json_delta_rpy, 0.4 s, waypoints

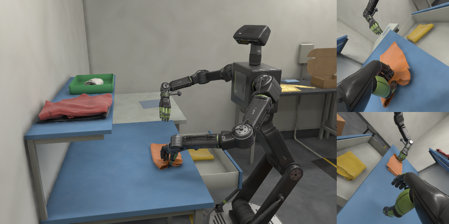R 478 -308 914, 15 16 -98, 2 99 17, 67, tips 15 6 124, 21 88 125, 4 88 125, -13 88 122, -27 89 109. L 525 170 838, 17 -18 -97, 3 98 -18, 6, tips 16 -44 119, 21 -66 124, 4 -65 124, -12 -68 122, -28 -70 109. Base. Camera 726 1529 1574, -13 -94 -31, -99 15 -1

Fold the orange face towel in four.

{"right": {"position": {"x": 0.2, "y": 0.4, "z": -0.6}, "rotation": {"roll": 0.4, "pitch": 0.2, "yaw": 0.0}, "thumb": {"thumb_x": 0.1, "thumb_y": 0.3, "thumb_z": 0.0}, "index": {"index_x": -0.1, "index_y": -0.3, "index_z": 0.0}, "middle": {"middle_x": 0.0, "middle_y": 0.2, "middle_z": 0.0}, "ring": {"ring_x": 0.0, "ring_y": 0.2, "ring_z": 0.0}, "little": {"little_x": -0.3, "little_y": 2.1, "little_z": -0.1}}, "left": {"position": {"x": 0.4, "y": -4.5, "z": -0.2}, "rotation": {"roll": -1.7, "pitch": 0.3, "yaw": -0.3}, "grip": 0.30, "thumb": {"thumb_x": -1.1, "thumb_y": 19.1, "thumb_z": 6.1}, "index": {"index_x": 0.0, "index_y": -2.0, "index_z": 0.9}, "middle": {"middle_x": 0.0, "middle_y": -2.9, "middle_z": 1.2}, "ring": {"ring_x": -0.5, "ring_y": 1.3, "ring_z": 0.0}, "little": {"little_x": 0.6, "little_y": 1.4, "little_z": 0.0}}, "base": {"forward": 0.6, "left": 0.0, "turn_left": 0.0}}
